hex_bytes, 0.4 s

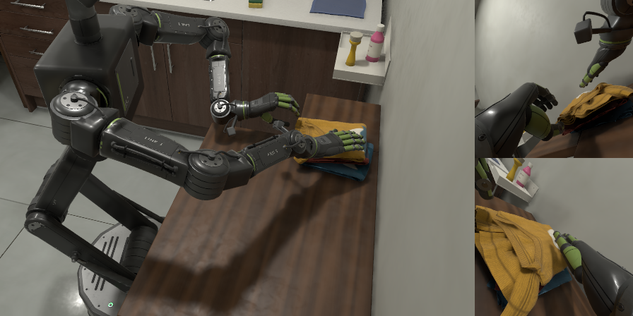R 288 893 921, 34 93 16, 81 -38 45, 29, tips 56 104 74, 27 143 97, 4 153 102, -18 145 97, -40 123 85. L 176 851 1063, 86 51 -1, -51 86 1, 36, tips 15 -22 124, 21 -72 125, 4 -73 125, -12 -73 121, -28 -75 109. Base. Camera 933, 0 70 72, 100 -1 0

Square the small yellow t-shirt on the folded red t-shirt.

800800800800800800B298008008008008008008008008008008008008008008007FC7B573D73C8CF8B2A05800800800800800800800800800800800800800800800800800800
